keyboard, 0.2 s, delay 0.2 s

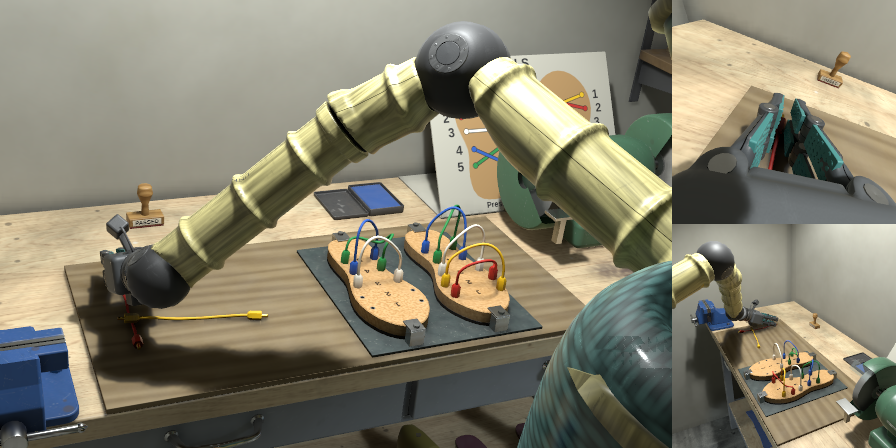R -280 761 1290, -42 42 80, 88 0 47, 13. Camera 1652, 4 46 89, 100 -8 0

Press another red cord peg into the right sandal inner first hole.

> d4 r50 s1 k4 e5 l2 x13
